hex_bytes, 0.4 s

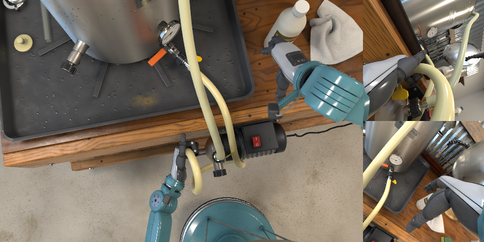R 204 668 229, 0 100 0, -19 0 98, 96, tips 15 -12 123, 21 106 124, 4 106 125. L 70 935 89, 88 -33 35, 34 -10 -93, 0, tips 65 -96 80, 22 -40 72, 5 -40 64. Camera 1783, 0 98 18, 100 0 0

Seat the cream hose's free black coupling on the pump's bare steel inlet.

80080080080080080000080080080080080080080080080083284E8056B87E3784FFF800800800800800800800800800
